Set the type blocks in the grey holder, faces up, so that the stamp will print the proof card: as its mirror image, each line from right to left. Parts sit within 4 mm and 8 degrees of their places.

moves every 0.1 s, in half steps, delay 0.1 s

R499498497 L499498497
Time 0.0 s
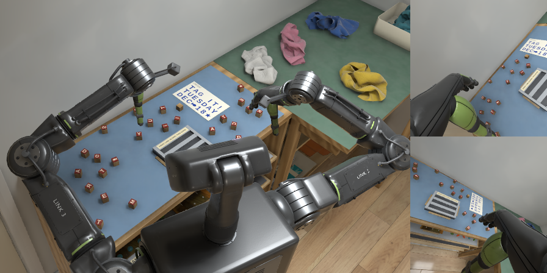C547 R558727482500600500453500588096t515488623i521606624m504606625r487607622l472604602e634713440 L464716477500600500547500412096t515512623i521394624m504394625r487393622l472396602e421691406

B501498501
B502492504
L501498498 B504483508
B506474513
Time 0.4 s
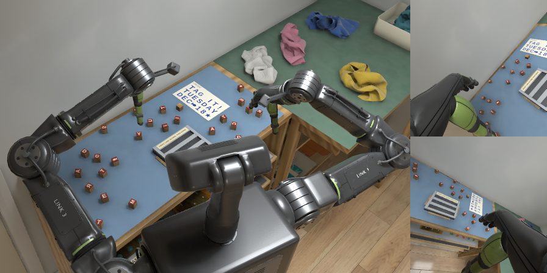C547 R558726484500600500451500587096t515488623i521606624m504606625r487607622l472604602e636713443 L464716478501600500548500412096t515512623i521394624m504394625r487393622l472396602e423691407

B508467516
B510460519
B512454522
B513450525
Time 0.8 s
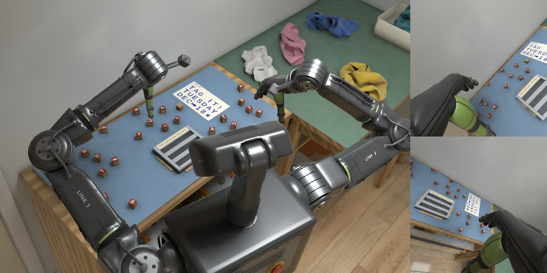C547 R565727498500600500446500584096t515488623i521606624m504606625r487607622l472604602e644713462 L472716487500600500553500415096t515512623i521394624m504394625r487393622l472396602e434691413

B514447526
B515444527
B515443528
B515444527
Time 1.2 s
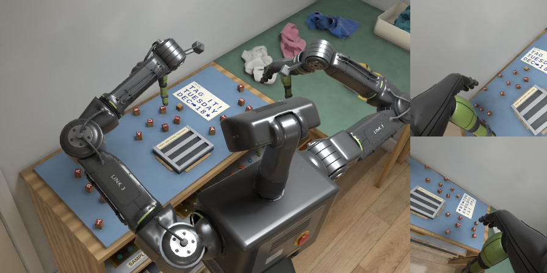C547 R572727519500600499440500580096t515488623i521606624m504606625r487607622l472604602e654713489 L480716501500600500560500420096t515512623i521394624m504394625r487393622l472396602e449691423

B514445527
B513448525
B512452524
B511457521
